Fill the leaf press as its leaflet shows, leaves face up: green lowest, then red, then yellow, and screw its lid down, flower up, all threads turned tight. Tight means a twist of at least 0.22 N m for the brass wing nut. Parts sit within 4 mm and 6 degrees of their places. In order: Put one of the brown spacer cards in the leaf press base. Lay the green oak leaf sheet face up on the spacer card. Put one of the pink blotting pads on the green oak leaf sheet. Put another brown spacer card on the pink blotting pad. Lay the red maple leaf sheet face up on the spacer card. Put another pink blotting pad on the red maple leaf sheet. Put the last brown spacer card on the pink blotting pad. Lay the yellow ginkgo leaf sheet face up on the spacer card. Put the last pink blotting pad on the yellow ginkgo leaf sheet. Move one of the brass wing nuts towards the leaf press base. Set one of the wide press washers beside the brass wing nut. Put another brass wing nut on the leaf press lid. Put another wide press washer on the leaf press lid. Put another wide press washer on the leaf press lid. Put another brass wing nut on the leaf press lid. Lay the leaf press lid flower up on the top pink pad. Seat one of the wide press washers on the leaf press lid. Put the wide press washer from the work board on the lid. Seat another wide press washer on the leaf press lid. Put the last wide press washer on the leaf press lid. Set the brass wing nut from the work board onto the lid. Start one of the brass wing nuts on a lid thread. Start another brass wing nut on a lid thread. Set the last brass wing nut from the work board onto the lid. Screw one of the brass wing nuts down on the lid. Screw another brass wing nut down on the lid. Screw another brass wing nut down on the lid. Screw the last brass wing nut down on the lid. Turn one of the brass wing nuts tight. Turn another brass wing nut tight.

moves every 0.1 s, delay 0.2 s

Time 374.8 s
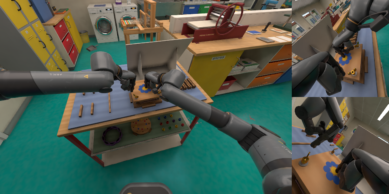C547 R502611372476594526449465578000t524544581i524548624m506544575r487540567e592594284 L477601357500600501446501416000t524456581i523453624m506456575r487460567e389540286 E500547

hold
Ri500498499
hold
hold
Ri500499500
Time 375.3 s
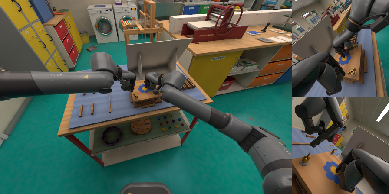C547 R502611372475593527449464578000t524544581i524548624m506544575r487540567e592595284 L477601357500600501446501416000t524456581i523453624m506456575r487460567e389540287 E500547

L500501504
L499502505
Ri500496499 Le502497501
hold
hold
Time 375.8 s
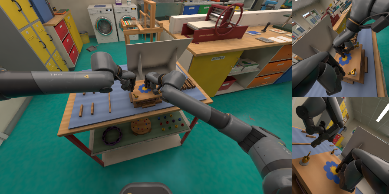C547 R502611372475593527449464578000t523544581i524548624m506544575r487540567e592595284 L477601358500600501446501416000t524456581i523453624m506456575r487460567e389540287 E500547

L500501502
Ri500498499 L502502499499500500500
L506506489
L508511483499499500500
Ri500499500 L506515487
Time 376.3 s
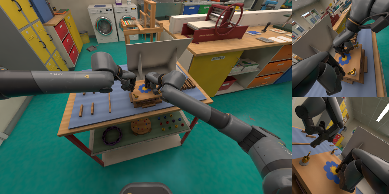C547 R502611372475593527449464578000t523543581i523547624m506544575r487540567e592595284 L477601356500600501446501416000t524456581i523453624m506456575r487460567e390539287 E500547

L502516496
L495511508
Ri500497499 L492504517
L499501520
L508501520
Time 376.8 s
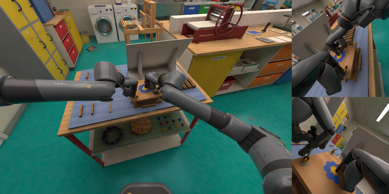C547 R502611372475593527449464578000t523543581i524548624m506544575r487540567e592595284 L478607353500600500447500415000t524456581i523453624m506456575r487460567e389542287 E500547

Ri500496499 L516502514
L520502505i500497501e513501513
L518501493e509500508
L512500485e501500501
L503501481i500499500e496498495
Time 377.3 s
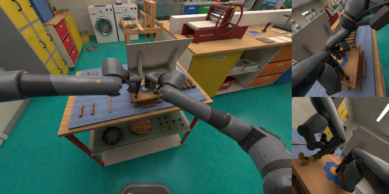C547 R502611372475593527449464578000t523544581i523547624m506544575r487540567e592595284 L484607358500600500447500415000t524456581i523454623m506456575r487460567e394543292 E500547

L494502482i500500501e489497489
L485502489i500503499
L480502498i500504499
Ri500496498 L480503508499500500500i500504499
Ri500495498 L484502517i500503499
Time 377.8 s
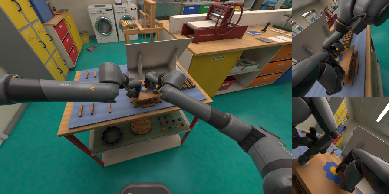C547 R501611372475593527449464578000t523544581i524548624m506544575r487540567e592595284 L482607350500600501447501415000t524456581i524449625m506456575r487460567e391542289 E500547

L493502524i500502499
L504502524
Ri500494498 L514502518
L520501508
L520501497
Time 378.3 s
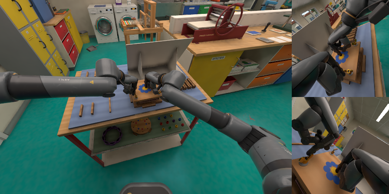C547 R502611373475593527449464578000t523544581i523547624m506544575r487540567e593595284 L479607358500600500447500415000t523457581i523455623m506456575r487460567e391542289 E500547

L515501489i500498501
L507501482
L498502481
L488502486
L482502494i500503499e486493485
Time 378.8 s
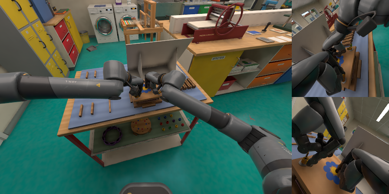C547 R501611372475593527449464578000t523543581i523547624m506544575r487540567e592594284 L486607353500600500447500415000t524456581i524451625m506456575r487460567e394544292 E500547

L480502504
L482502514i500505498
L488502522i500505498
L497502525
L510502521
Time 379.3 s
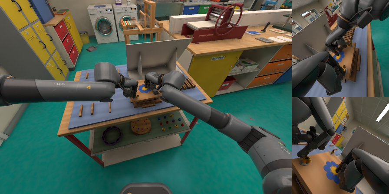C547 R501611373475593527449464578000t523543581i524548624m506544575r487540567e592595284 L478608353500600500447500415000t524456581i523455623m506456575r487460567e389542287 E500547

L518502513i500497502
L520502501i500496502
L517502492i500497501
L510502484i500499500
L502502481
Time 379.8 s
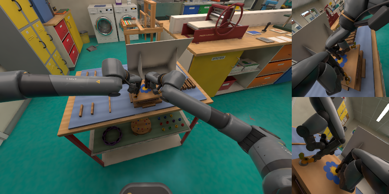C547 R501611372475593527449464578000t523543581i523547624m506544575r487540567e592595284 L485608358500600500447500415000t524457581i523454623m506456575r487460567e394543292 E500547

L491502483i500499500
L483501490
L479502501e488493486
R501516501 L481502511
L488502519
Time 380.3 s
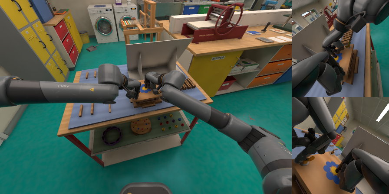C547 R501611372475593527449464578000t523543581i523547624m506544575r487540567e592595284 L482608350500600500447500415000t524457581i524452624m506456575r487460567e390544289 E500547

L496502524
L507502523
L515501516i500498501
L519501505
Ri500495498 L519501495
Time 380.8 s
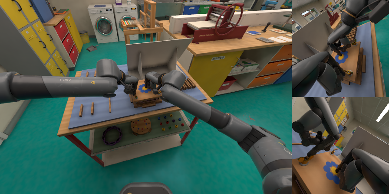C547 R502611372475593527449464578000t523543581i523547624m506544575r487540567e593595284 L480608358500600500447500415000t523457581i523454623m506456575r487460567e392543290 E500547

L513501487
L505502482
L495502482
L486502487i500502499e487494486
L481502497i500504499
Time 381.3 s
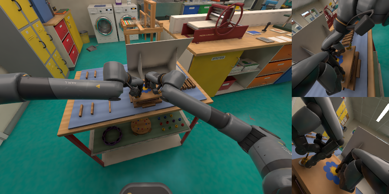C547 R501611372475593527449464578000t523543581i523547624m506544575r487540567e592594284 L486608353500600500447500415000t524456581i524450625m506456575r487460567e394544292 E500547

L480502507
L484502517i500504499
L491502523i500503499
L503502524
L512502519
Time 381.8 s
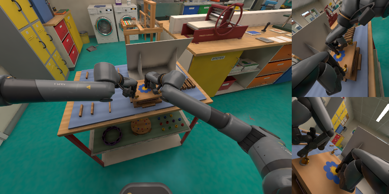C547 R501611373475593527449464578000t523544581i524548624m506544575r487540567e592595284 L478608354500600500447500415000t524456581i523454623m506456575r487460567e389542287 E500547

Ri500494497 L518502508
L517501500i500499501
L510501499i500498501
Ri500496498 L504501500
Ri500497499
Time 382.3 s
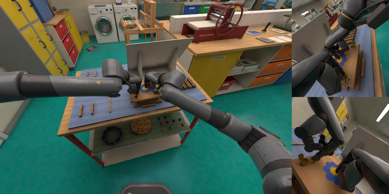C547 R501611372475593527449464578000t523544581i523547623m506544575r487540567e592594284 L484608358500600500447500415000t523457581i523454623m506456575r487460567e394544292 E500547

Ri500498499
Ri500497499
Ri500496499 L503502499
Ri500497499 L507502492
Ri500494498 L506502485
